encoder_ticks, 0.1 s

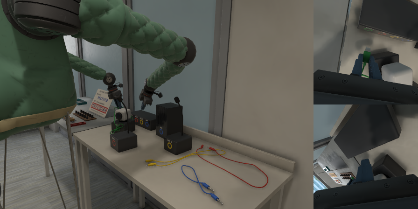R joints 80 -7 -112 62 -80 35 -96, 804 401 151, 8 53 -84, -31 -79 -53, 0. L joints 75 74 -104 98 82 -45 28, 719 559 138, 26 -15 -95, 1 -99 16, 16. Torso joints 887. Base. Camera -88 -784 539, 63 74 -24, 76 -65 0
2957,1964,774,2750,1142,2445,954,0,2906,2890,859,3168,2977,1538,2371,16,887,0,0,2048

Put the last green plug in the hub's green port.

2955,1923,722,2674,1089,2415,1055,0,2923,2829,830,3104,2897,1512,2415,0,886,0,0,2048
